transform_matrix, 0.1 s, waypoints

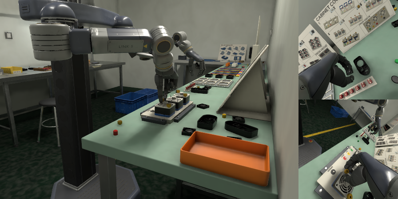R 461 -95 70, -1 -1 -100, -22 98 0, 17, tips 15 31 124, 24 62 125, 6 63 125, -10 40 66, -21 39 59. L 450 404 98, 0 0 -100, -100 0 0, 22, tips 16 -28 125, 24 -65 125, 6 -65 125, -10 -40 66, -22 -40 59. Base. Camera 775 -791 267, -45 85 -26, 88 47 0
right matrix: -0.976 -0.218 -0.006 0.461 -0.218 0.976 -0.006 -0.095 0.007 -0.005 -1.000 0.070; gripper: 0.017; thumb: 0.015 0.031 0.124; index: 0.024 0.062 0.125; middle: 0.006 0.063 0.125; ring: -0.010 0.040 0.066; little: -0.021 0.039 0.059
left matrix: 0.001 -1.000 0.000 0.450 -1.000 -0.001 -0.004 0.404 0.004 0.000 -1.000 0.098; gripper: 0.022; thumb: 0.016 -0.028 0.125; index: 0.024 -0.065 0.125; middle: 0.006 -0.065 0.125; ring: -0.010 -0.040 0.066; little: -0.022 -0.040 0.059
base: 0.000 0.000 0.000

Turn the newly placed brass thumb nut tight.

right matrix: -0.767 -0.642 -0.004 0.462 -0.642 0.767 -0.008 -0.094 0.008 -0.004 -1.000 0.070; gripper: 0.016; thumb: 0.014 0.032 0.124; index: 0.024 0.061 0.125; middle: 0.006 0.062 0.125; ring: -0.010 0.040 0.065; little: -0.021 0.039 0.058
left matrix: -0.011 -1.000 0.000 0.449 -1.000 0.011 0.002 0.405 -0.002 0.000 -1.000 0.098; thumb: 0.015 -0.028 0.125; index: 0.025 -0.066 0.125; middle: 0.006 -0.066 0.125; little: -0.021 -0.040 0.059
